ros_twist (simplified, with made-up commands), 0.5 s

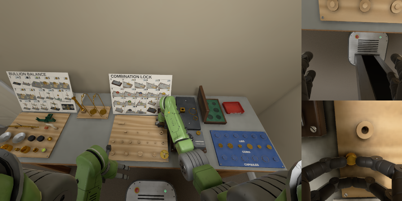R 504 -79 5, 0 0 -100, 1 100 0, 12, tips 18 -14 131, 18 14 131, -18 6 130, -18 -6 130. L 188 187 120, 0 0 -100, 0 -100 0, 126, tips 18 74 147, 18 -74 147, -18 -74 147, -18 74 147. Base. Camera 106 2 799, 61 1 -79, 2 -100 0

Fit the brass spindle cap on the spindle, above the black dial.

right_twist: {linear: {x: -0.015, y: -0.019, z: 0.056}, angular: {x: 0.00, y: 0.00, z: 0.00}}
right_gripper: {position: 0.000}
right_thumb: {thumb_x: 0.000, thumb_y: 0.004, thumb_z: -0.002}
right_index: {index_x: 0.000, index_y: -0.008, index_z: -0.004}
right_middle: {middle_x: 0.000, middle_y: -0.008, middle_z: -0.005}
right_ring: {ring_x: 0.000, ring_y: 0.006, ring_z: -0.004}
left_twist: {linear: {x: 0.000, y: 0.000, z: 0.000}, angular: {x: 0.00, y: 0.00, z: 0.00}}
left_gripper: {position: 0.126}
left_thumb: {thumb_x: 0.000, thumb_y: 0.000, thumb_z: 0.000}
left_index: {index_x: 0.000, index_y: 0.000, index_z: 0.000}
left_middle: {middle_x: 0.000, middle_y: 0.000, middle_z: 0.000}
left_ring: {ring_x: 0.000, ring_y: 0.000, ring_z: 0.000}
cmd_vel: {linear: {x: 0.000, y: 0.000}, angular: {z: 0.000}}
